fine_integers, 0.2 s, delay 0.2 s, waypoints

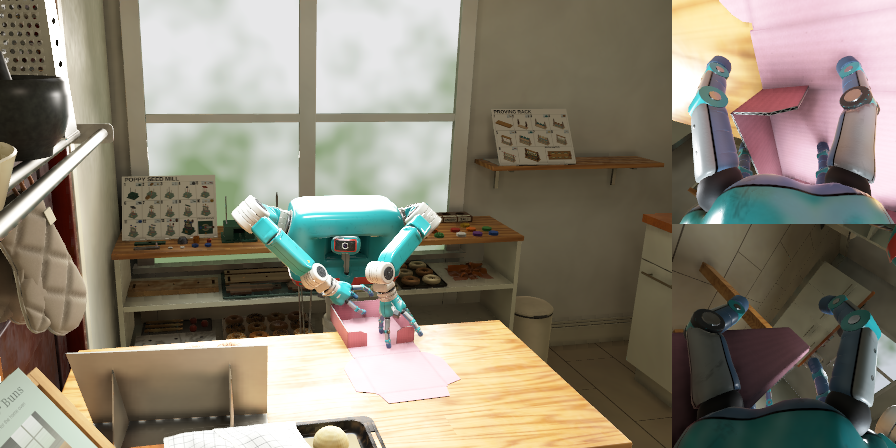R 341 2 39, -20 77 -60, 9 62 78, 96, tips 0 -55 123, 54 0 123, 0 54 124, -36 0 123. L 552 89 32, 1 34 -94, 68 -69 -24, 126, tips 0 72 123, 73 0 123, 0 -73 123, -75 0 122. Base. Camera 2333 -434 891, -95 17 -27, 17 99 2
34109,188,3928,142,-26317,-12758,9601,0,-5516,12340,5447,0,12332,0,5425,12356,-3573,0,12337,55166,8911,3178,-26193,-10324,-1959,12610,0,7249,12283,7279,0,12288,0,-7258,12310,-7473,0,12236,0,0,0

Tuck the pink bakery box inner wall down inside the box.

33817,324,3930,263,-26222,-12707,9539,0,-5509,12340,5477,0,12329,0,5423,12353,-2950,0,12297,54812,9047,1741,-25740,-10273,-2246,12610,0,7194,12303,7271,0,12295,0,-7211,12325,-7278,0,12298,-53,-2,3
